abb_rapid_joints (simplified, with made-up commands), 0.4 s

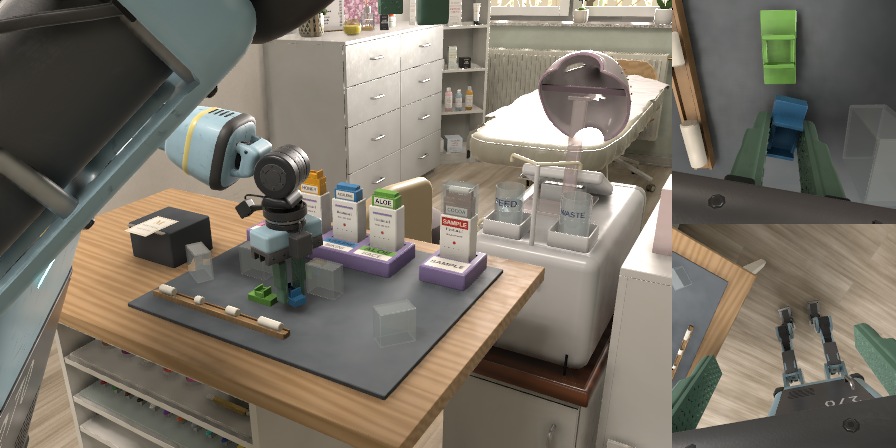R joints 154 -2 -83 55 -57 115 -112, 431 33 506, 0 0 -100, 0 -100 0, 110. L joints -27 90 31 117 81 -73 151, 356 474 38, 0 0 -100, 84 54 0, 23. Torso joints 437. Base. Camera 288 -479 534, 14 92 -37, 99 -17 -4
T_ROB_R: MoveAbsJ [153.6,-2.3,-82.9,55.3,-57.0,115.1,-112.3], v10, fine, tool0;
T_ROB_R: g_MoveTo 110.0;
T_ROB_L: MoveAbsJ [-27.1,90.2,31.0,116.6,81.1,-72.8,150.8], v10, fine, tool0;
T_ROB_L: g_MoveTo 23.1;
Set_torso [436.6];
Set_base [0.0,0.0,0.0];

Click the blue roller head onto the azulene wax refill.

T_ROB_R: MoveAbsJ [153.6,-2.4,-83.0,55.2,-57.1,115.1,-112.3], v10, fine, tool0;
T_ROB_L: MoveAbsJ [-17.5,86.7,39.0,115.7,86.9,-89.3,147.4], v300, fine, tool0;
T_ROB_L: g_MoveTo 13.1;
